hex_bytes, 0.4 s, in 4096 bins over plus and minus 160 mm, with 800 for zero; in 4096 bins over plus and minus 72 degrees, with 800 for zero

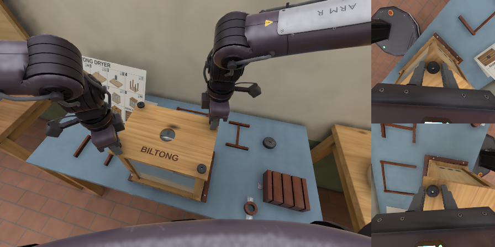R 89 437 324, -1 100 0, -2 0 -100, 33. L -203 437 236, 0 100 0, -39 0 92, 33. Base. Head -4 54. Camera 740, 0 81 59, 100 0 0

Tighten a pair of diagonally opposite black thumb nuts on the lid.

8037FF7FE7FA80330BB428057FA805807801305B40800800800800800
